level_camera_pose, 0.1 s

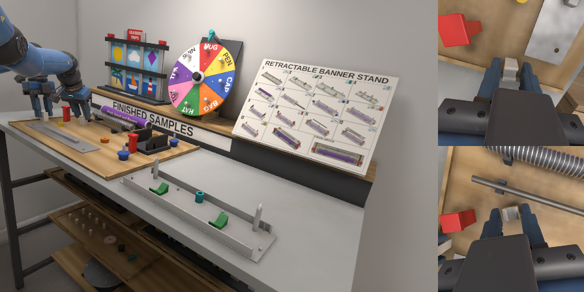R -508 289 1002, 4 90 44, 100 1 -10, 31. L -649 300 982, 15 99 -7, -42 0 -91, 31. Base. Camera 1258, 5 32 95, 99 -15 0
R373572500504590544600501490031 L338575496515599493458500409031 B500500500

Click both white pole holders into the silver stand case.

R373572501504590544600500490031 L337575496515599493458500409031
